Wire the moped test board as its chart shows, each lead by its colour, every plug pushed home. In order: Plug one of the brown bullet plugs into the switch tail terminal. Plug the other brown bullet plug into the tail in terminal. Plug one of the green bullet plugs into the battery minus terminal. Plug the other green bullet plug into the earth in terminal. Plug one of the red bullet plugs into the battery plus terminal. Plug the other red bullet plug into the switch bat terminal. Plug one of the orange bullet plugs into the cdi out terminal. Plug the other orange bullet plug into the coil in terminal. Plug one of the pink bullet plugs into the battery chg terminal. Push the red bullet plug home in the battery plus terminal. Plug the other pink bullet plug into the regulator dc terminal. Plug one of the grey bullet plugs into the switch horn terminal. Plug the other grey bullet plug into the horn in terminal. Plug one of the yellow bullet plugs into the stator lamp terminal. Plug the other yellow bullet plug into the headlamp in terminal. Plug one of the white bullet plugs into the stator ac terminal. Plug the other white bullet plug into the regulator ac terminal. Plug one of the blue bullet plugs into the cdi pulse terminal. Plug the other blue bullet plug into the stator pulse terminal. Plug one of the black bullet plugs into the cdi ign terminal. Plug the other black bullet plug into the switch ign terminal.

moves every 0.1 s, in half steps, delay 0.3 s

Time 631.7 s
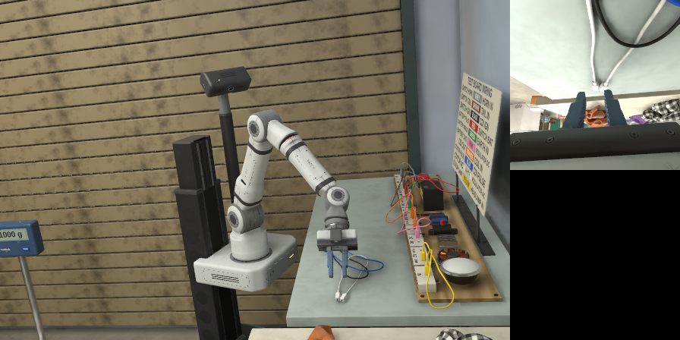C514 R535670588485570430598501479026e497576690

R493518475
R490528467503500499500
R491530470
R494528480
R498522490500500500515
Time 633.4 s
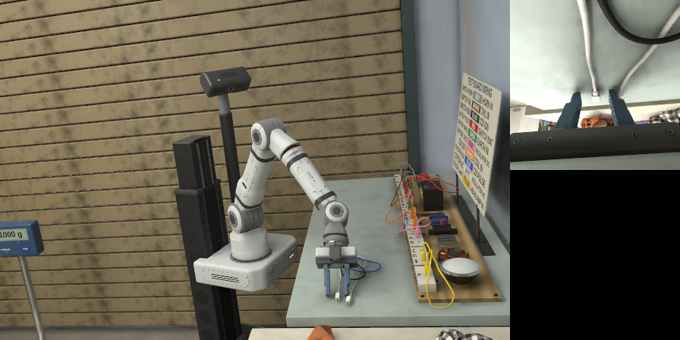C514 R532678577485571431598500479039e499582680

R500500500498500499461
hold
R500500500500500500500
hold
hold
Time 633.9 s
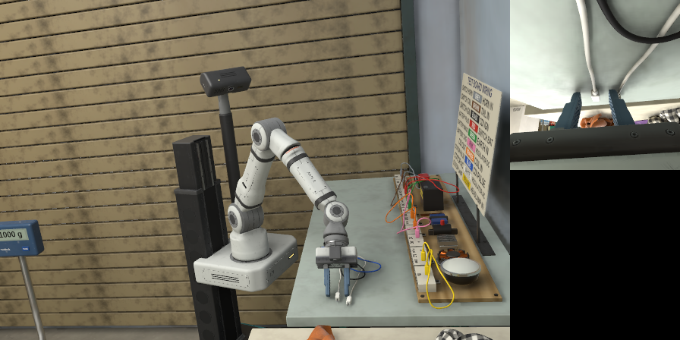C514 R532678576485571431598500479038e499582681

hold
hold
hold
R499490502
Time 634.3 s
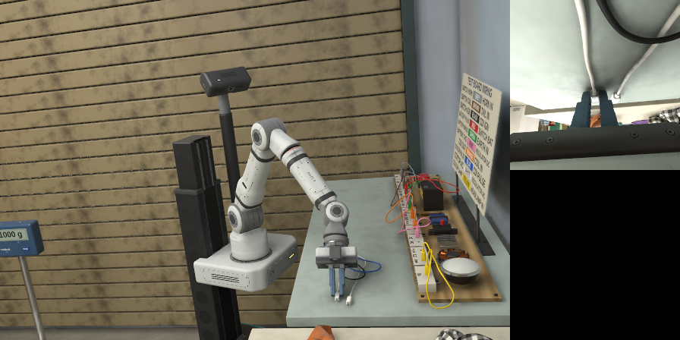C514 R532678576485571431598500479011e499582681

R501474503
R510448507502504496500
R523424512505510489500
R540410522513520475500
R558414532521534461500
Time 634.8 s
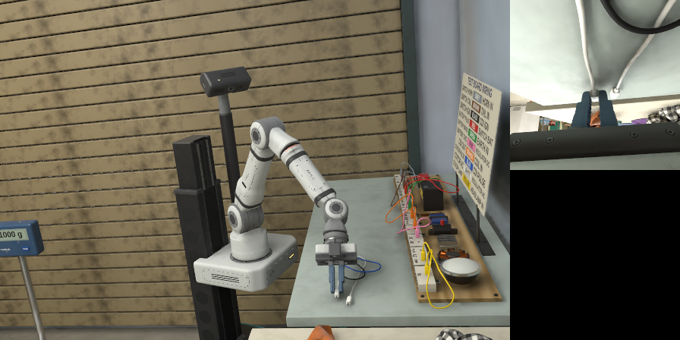C514 R532675577485571431598500479011e499581682

R571428538526542450500
R577446538528546447500
R575458538529546445500
R573468537531546446500
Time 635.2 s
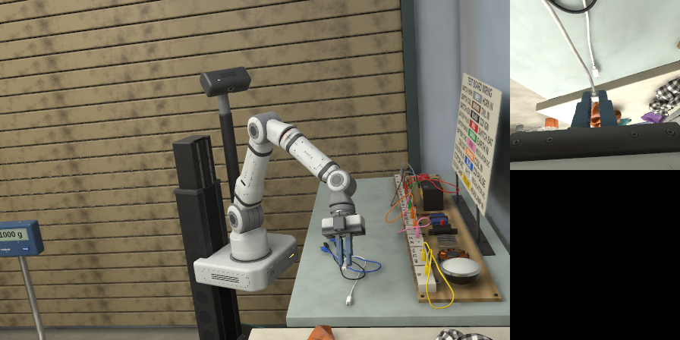C514 R542657582489581442590484460011e497578687

R573474537531546446500
R576478536529548445500
R577482534529548445500
R579486535528546447500
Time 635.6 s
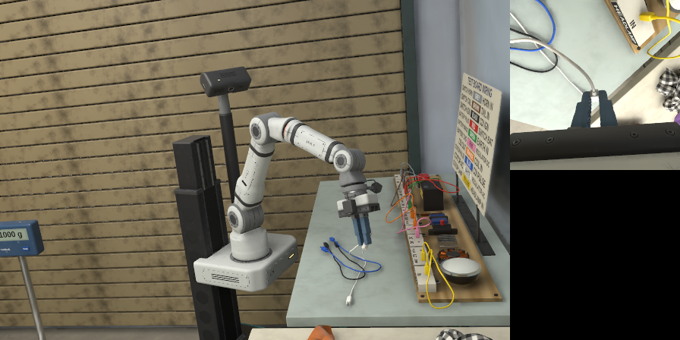C514 R557649590506592461561465429011e499578687

R581492534528546447500
R585496535529546445500
R589504535529546445500
R593514537528546447500
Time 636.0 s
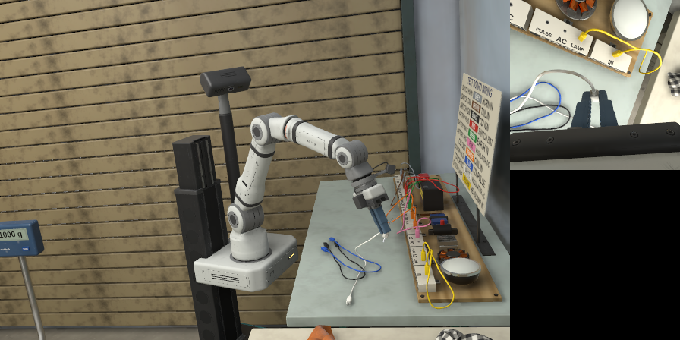C514 R574645597531591473519467408011e499579687

R588530532525542452500
R573544523520534461500
R549556513512524473500
R528562506506514485500
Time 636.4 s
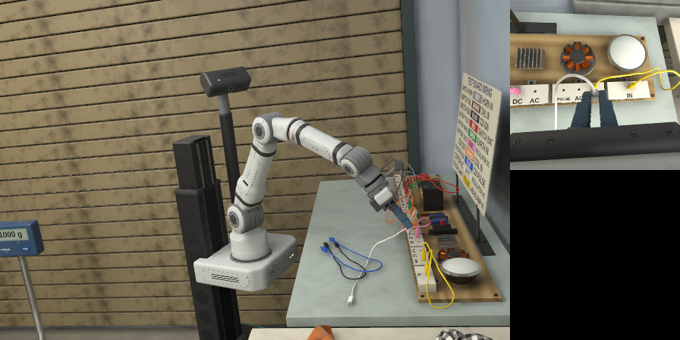C514 R593647605556580477478487403011e501578688

R510554502
R497540501
R487526505
R478512506
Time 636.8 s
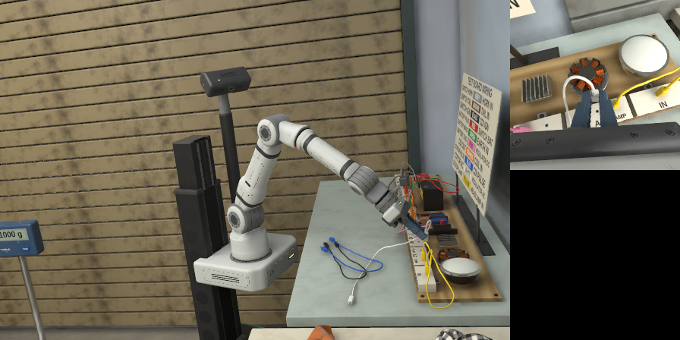C514 R602658608565572474462500407011e505580688

R479504504
R488500501
hold
hold
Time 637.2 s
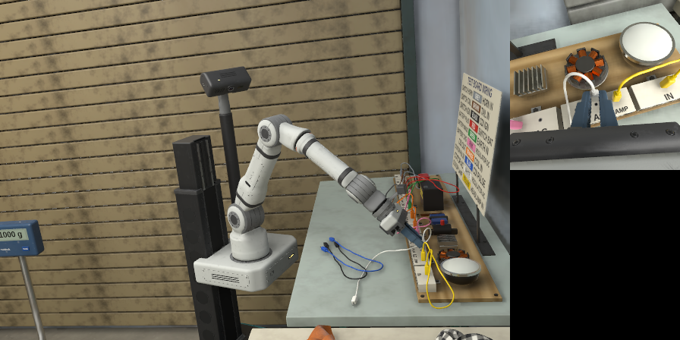C514 R599663609565571474462500407011e505581687

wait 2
R504502502
R504506502
R504510502
R500510500
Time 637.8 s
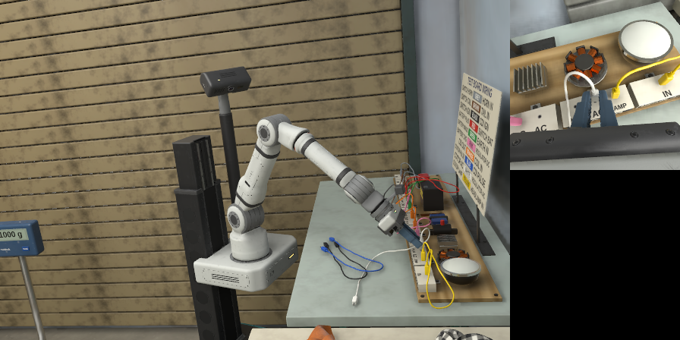C514 R598663609565572474462500407011e504580687

R500510500
R500512500
R500516500
R501516498
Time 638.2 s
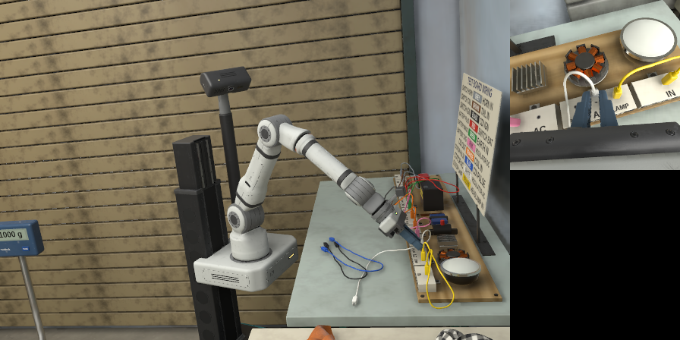C514 R599664609565571474462500407011e505581687

R503518499
R503518497
R503522497
R505526498502500501500
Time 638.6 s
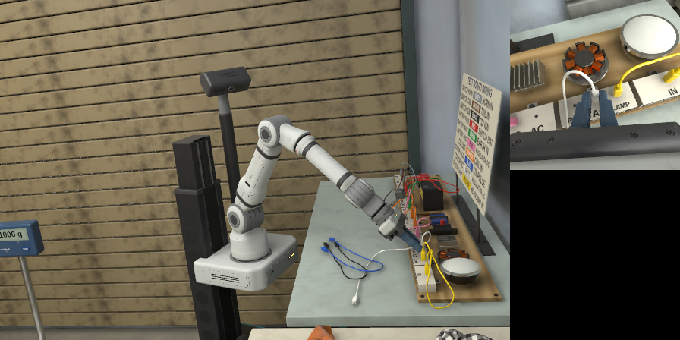C514 R599666609565571474462500407011e506581686

R506530496
R506530496
R508530497
R509536495
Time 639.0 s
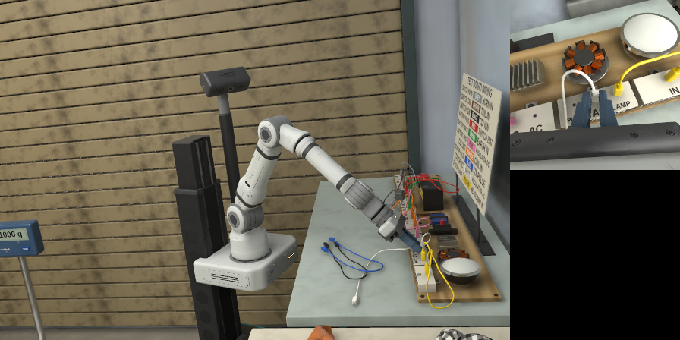C514 R599668609566571474462500407011e506582686

R509540495
R503504497501500503500
hold
hold
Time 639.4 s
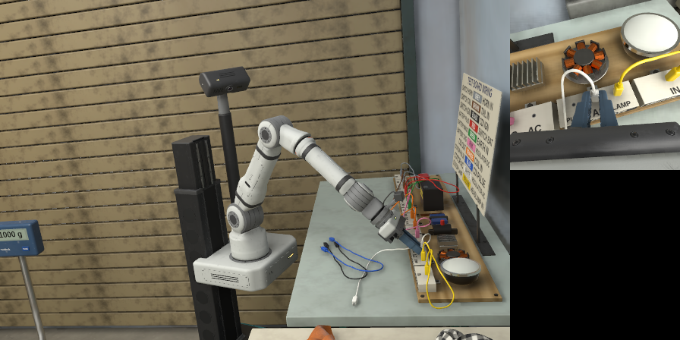C514 R599668609567570473463500407011e506582685

hold
hold
hold
R500500500
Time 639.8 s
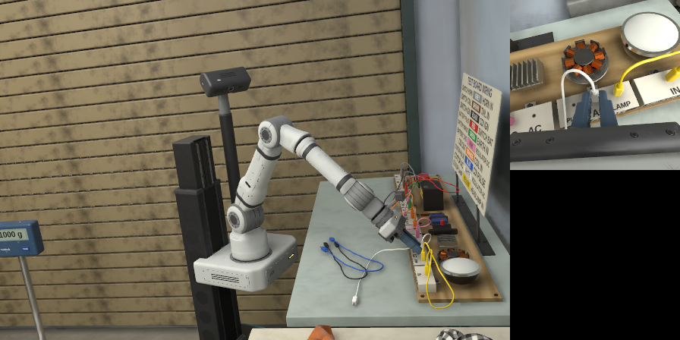C514 R599668609566571474463500407011e506582686

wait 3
R500500500500500500510
R500500500500500500509
hold
hold
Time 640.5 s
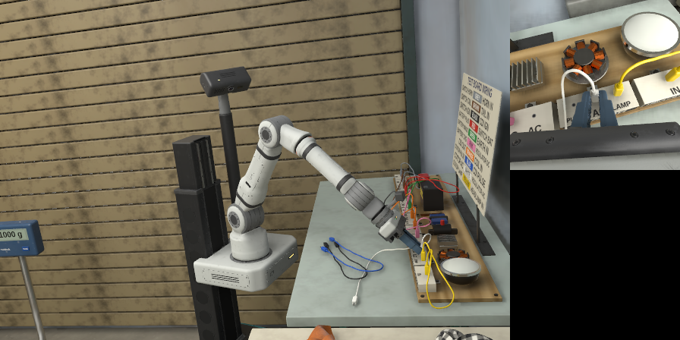C514 R599668609566571473462500407011e506581686

R497496501
R490484502502500501500
R478464506500498504500
R458432512495492511500
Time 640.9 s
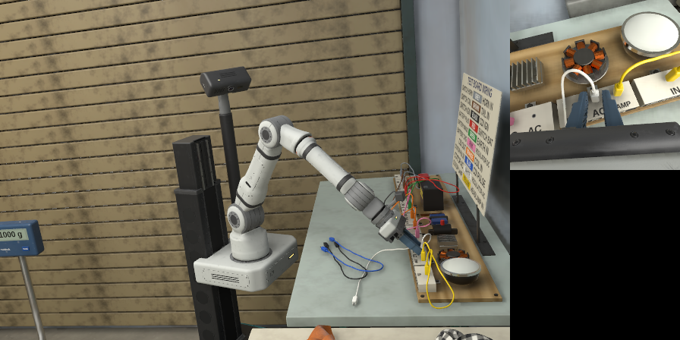C514 R599668609566571473462500407020e506582686

R439412515490482522506
R424410508482470536500
R421426496476460549500
R420440484473456556500
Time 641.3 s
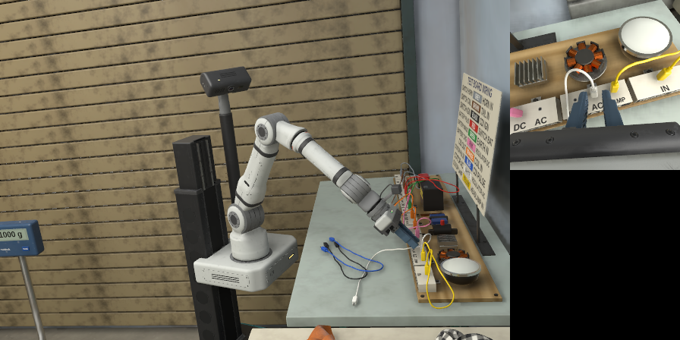C514 R594660610564573474465498406020e502578689

R421454476472454558500
R424472469472454558500
R427488461472452558500
R432502455472452558500
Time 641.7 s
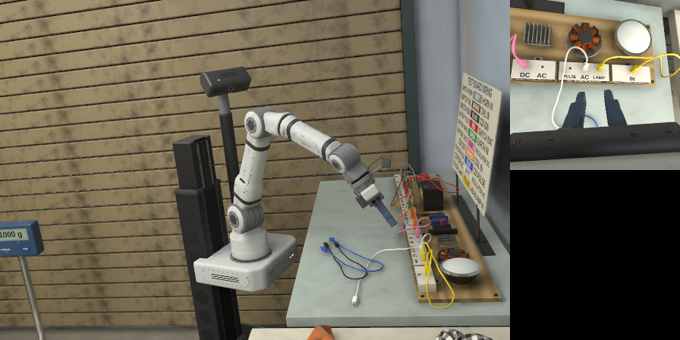C514 R578644610545586476494476403026e495574695

R437514450472454558500
R445526447472454558500
R449536447472454558500
R455546448473454556500
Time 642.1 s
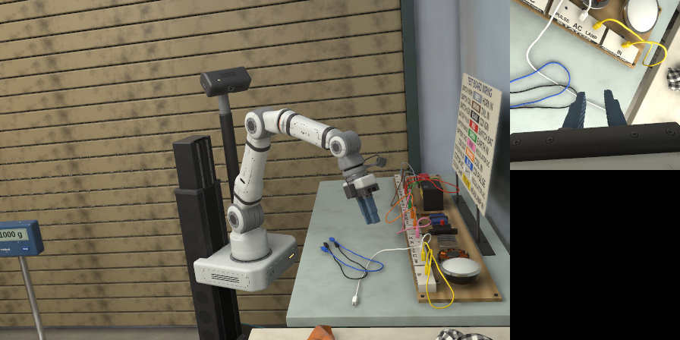C514 R563640602518593469538464415026e495574694

R459556449473454556500
R465570452473454556500
R471578457474456550500
R480580467480466539500
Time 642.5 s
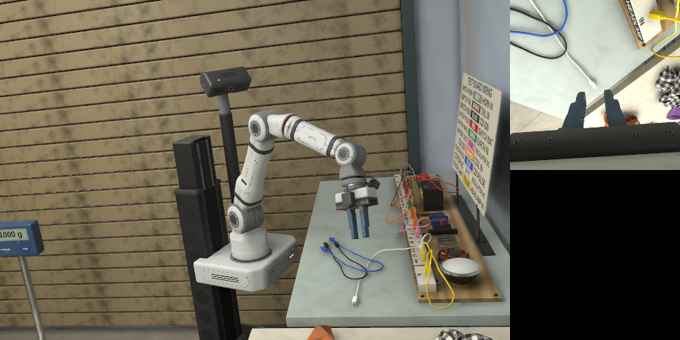C514 R553645592496589454572471437026e498576691

R488572477486478527500
R495554487492488514500
R496532494
R496514498
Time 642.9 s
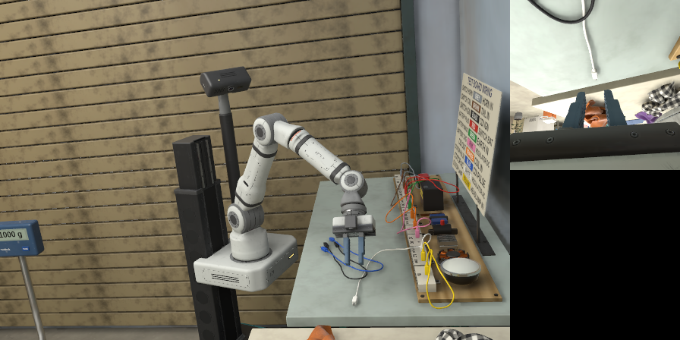C514 R546662582482573434595495469026e502580687

R500504500
hold
hold
R493510471502504501495
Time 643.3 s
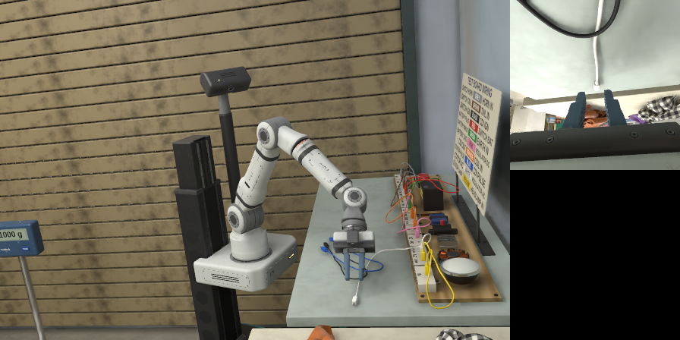C514 R545670580482570431597500474026e504582684

R488522442502506501500
R486534442502506501500
R490530463503506499500
R495522482
R498520490
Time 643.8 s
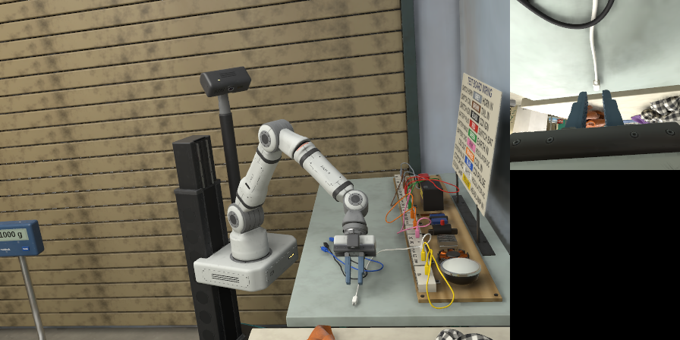C514 R544672575480570432596500472021e506585679

R499512497
R498504499500500500479
hold
R500498500
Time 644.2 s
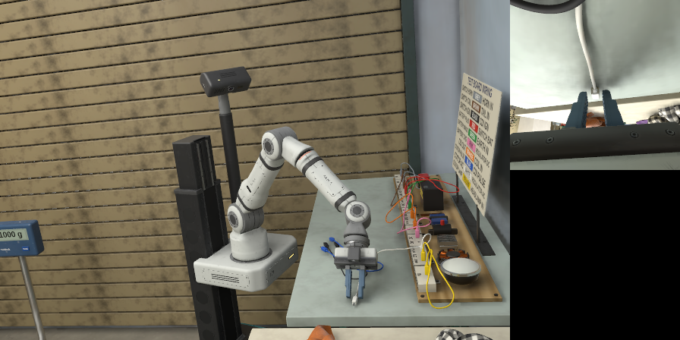C514 R542678569478571433595500470021e507589674

hold
hold
R500500500
R500498500
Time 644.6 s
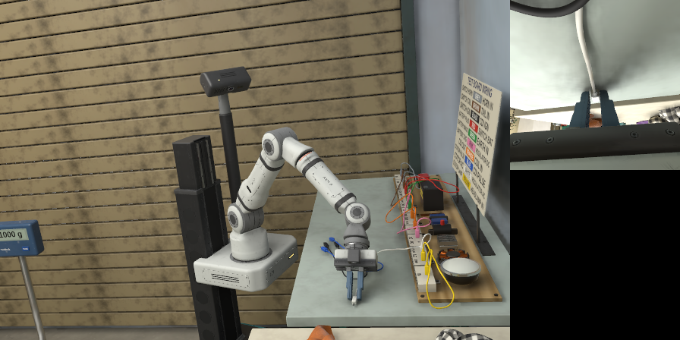C514 R542678569478571433595501470012e508590674

R502484501
R502464505
R512438516502504496500
R526418531505508489500
R543412552512522473500
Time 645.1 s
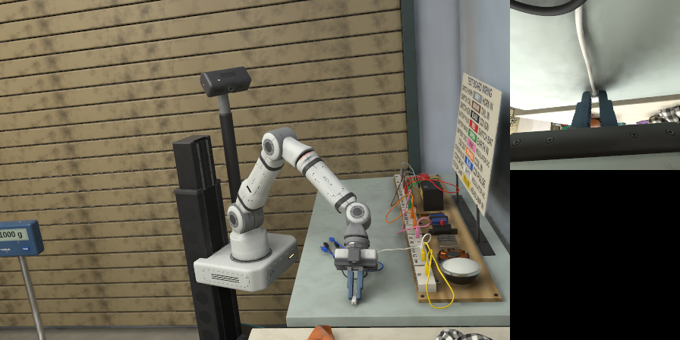C514 R542677569478571433595501470011e507589674

R557416569521534457500
R566434577527542449500
R570448579529544445500
R569462576530546443500
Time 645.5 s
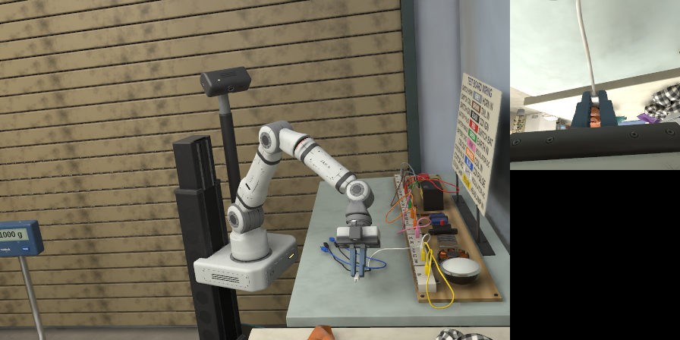C514 R547662575480576438592493462011e505584681

R568468574530546441500
R569474572530546441500
R571478571528544442500
R573486572528544442500
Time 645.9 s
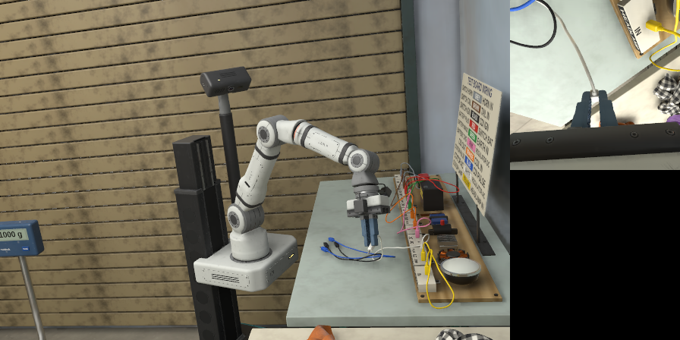C514 R561650591496591458569472433011e504581686

R575490573530546443500
R579494574530546443500
R583498574530546443500
R589510576529544445500
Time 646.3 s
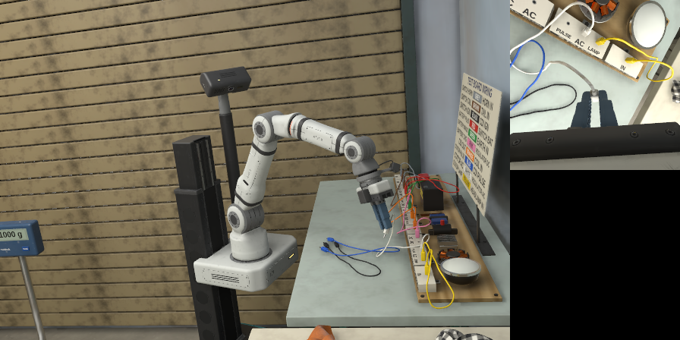C514 R576645606524593473530467410011e501577691

R590524573528542447500
R579540559522534455500
R557552540516526468500
R534560522508516482500
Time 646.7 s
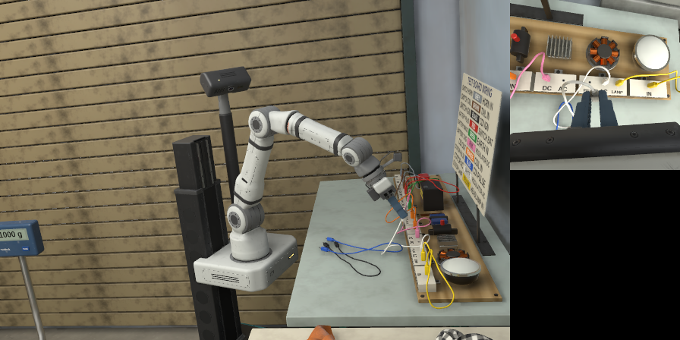C514 R593645622552583480488483402011e498574698

R517560510
R502548505
R492534503
R483518503
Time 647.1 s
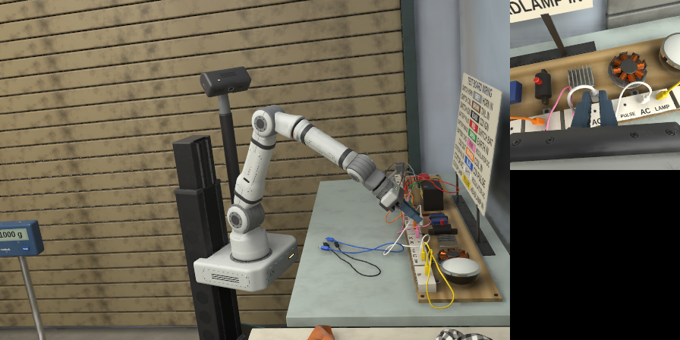C514 R606654631567571477468500405011e502574700

R479508504
R483502503
hold
hold
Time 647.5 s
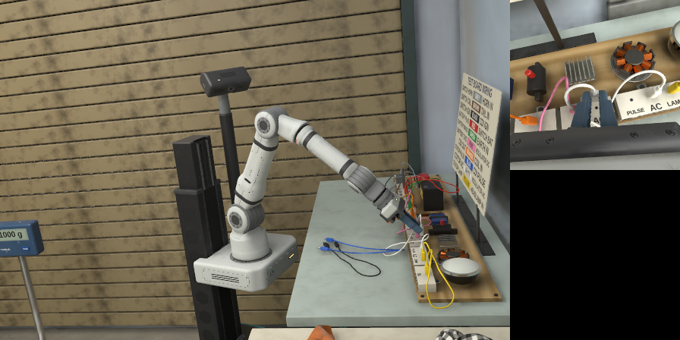C514 R605662632567571477467500406011e503575699

hold
hold
R501502503
R503504503
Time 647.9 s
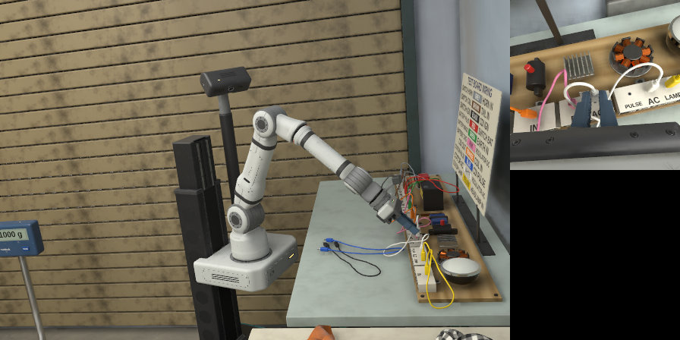C514 R603662633567571477467500406011e502575699

R501508503
R500510500
R500512500
R500512500
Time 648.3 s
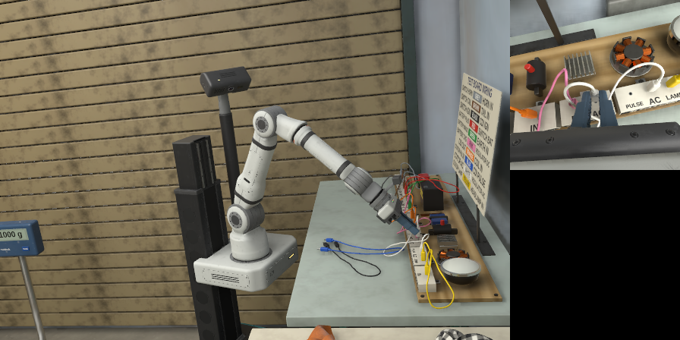C514 R603663633567571477467500406011e502575699

R500512500
R500512500
R500514500
R503514499
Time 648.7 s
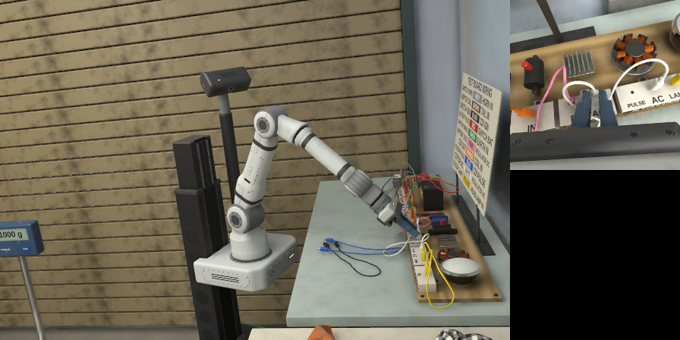C514 R603665633567571477467500406011e503575698

R503518499
R503520499
R503520497
R505522498
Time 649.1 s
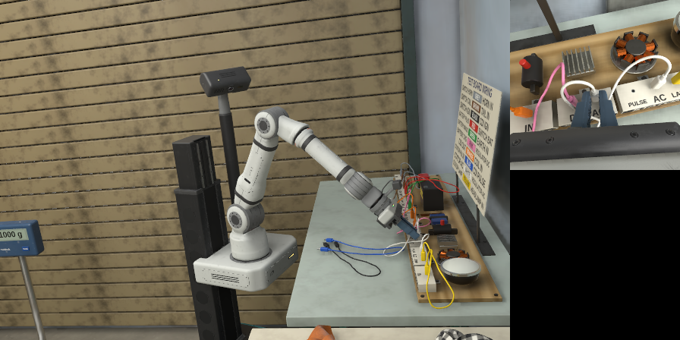C514 R603666633567570477467500406011e504576698

R505528498
R506532496
R508538497
R503504497501500503500
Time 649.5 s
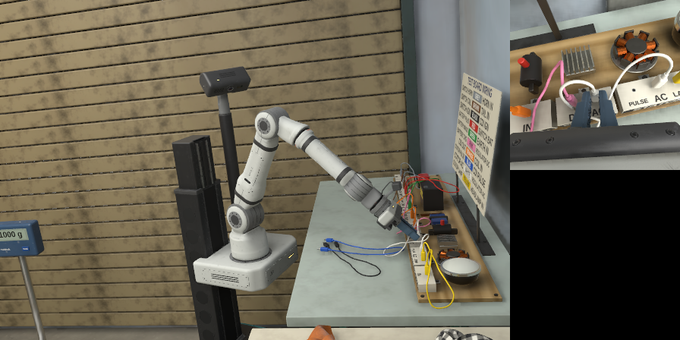C514 R603667633568570477467500406011e504576697

R503504499
hold
hold
hold
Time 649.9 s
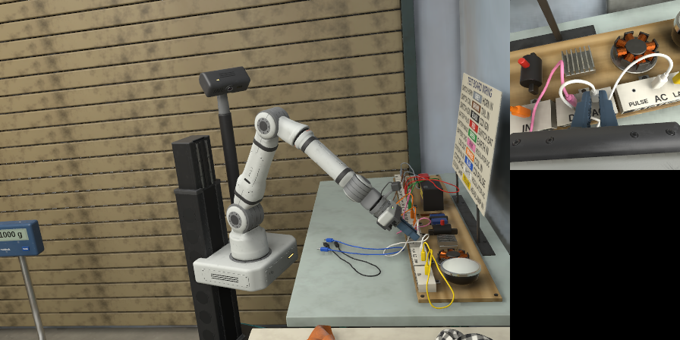C514 R603667633568569476467500406011e504576698

hold
R500500500
hold
hold
hold
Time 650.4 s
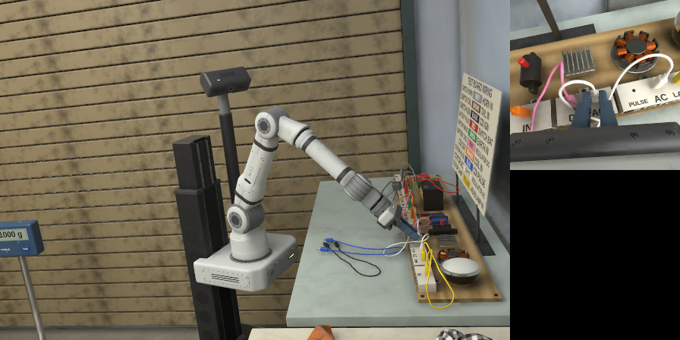C514 R603667633568570477467500406011e504576698

R500500500500500500510
R500500500500500500509
hold
hold
hold
